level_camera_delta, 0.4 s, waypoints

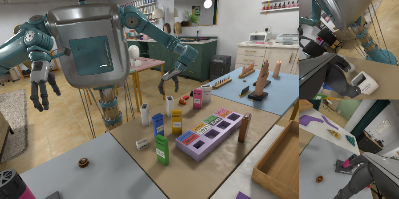R -382 215 500, 0 100 0, 12 0 -99, 96, tips 15 -12 123, 21 106 124, 4 106 125. L 75 354 785, 0 100 1, 99 0 12, 59, tips 15 -9 124, 21 -83 125, 4 -83 126. Base. Camera 1316, -5 45 89, 99 10 0

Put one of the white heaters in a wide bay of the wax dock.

L500500500500500500492t500495500i500504500m500504500 B500500500
